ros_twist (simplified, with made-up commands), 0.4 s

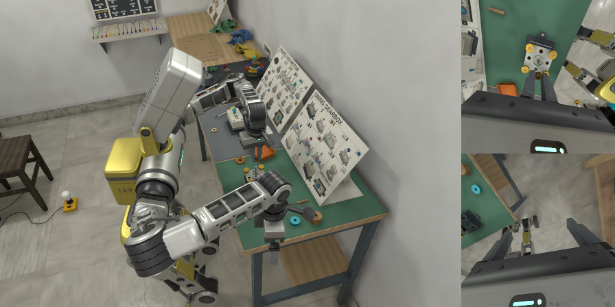R 380 -309 292, 0 0 -100, 0 -100 0, 110. L 365 103 208, 0 0 -100, -96 -28 0, 13. Base. Camera 309 -805 1055, -3 74 -67, 100 0 -5

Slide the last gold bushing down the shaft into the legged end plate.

right_twist: {linear: {x: 0.000, y: 0.000, z: 0.000}, angular: {x: 0.00, y: 0.00, z: 0.00}}
right_gripper: {position: 0.110}
left_twist: {linear: {x: 0.000, y: -0.005, z: -0.042}, angular: {x: 0.00, y: 0.00, z: 0.00}}
left_gripper: {position: 0.000}
cmd_vel: {linear: {x: 0.000, y: 0.000}, angular: {z: 0.000}}
